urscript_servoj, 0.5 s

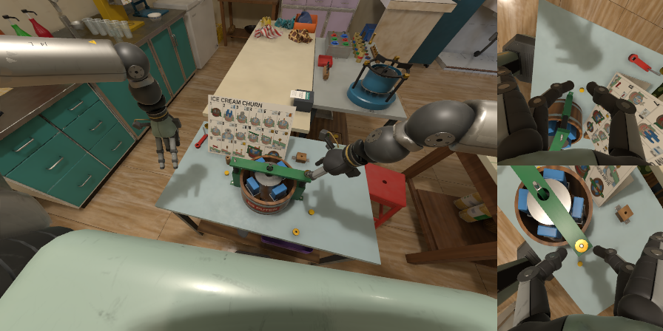R joints 119 58 -123 135 -51 -7 -159, 461 -169 264, 30 32 -90, 78 -62 4, 41, tips 0 -30 145, 23 101 131, 0 28 147, -23 103 129. L joints 122 53 -131 106 -71 14 -31, 502 346 244, -2 1 -100, 98 18 -1, 19, tips 0 19 145, 23 -101 131, 0 -17 146, -23 -101 131. Torso joints 761. Base. Camera 127 5 735, 55 8 -83, 14 -99 0
servoj([2.0852, 1.0040, -2.1526, 2.3589, -0.8839, -0.1150, -2.7703]) # right
rq_move(173) # right
set_thumb([0.000, -0.030, 0.145]) # right
set_index([0.023, 0.101, 0.131]) # right
set_middle([0.000, 0.028, 0.147]) # right
set_ring([-0.023, 0.103, 0.129]) # right
servoj([2.1222, 0.9311, -2.2885, 1.8563, -1.2449, 0.2395, -0.5490]) # left
rq_move(217) # left
set_thumb([0.000, 0.019, 0.145]) # left
set_index([0.023, -0.101, 0.131]) # left
set_middle([0.000, -0.017, 0.146]) # left
set_ring([-0.023, -0.101, 0.131]) # left
set_torso([0.761])
set_base([0.000, 0.000, 0.0000])

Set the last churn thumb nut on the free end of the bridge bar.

servoj([2.0843, 1.0046, -2.1532, 2.3564, -0.8827, -0.1141, -2.7732]) # right
rq_move(172) # right
set_index([0.023, 0.102, 0.129]) # right
set_middle([0.000, 0.029, 0.147]) # right
servoj([2.1205, 0.9277, -2.2883, 1.8528, -1.2445, 0.2410, -0.5491]) # left
rq_move(216) # left
set_thumb([0.000, 0.020, 0.145]) # left
set_index([0.023, -0.103, 0.129]) # left
set_middle([0.000, -0.018, 0.146]) # left
set_ring([-0.023, -0.103, 0.129]) # left
set_base([-0.015, 0.109, -0.2132])
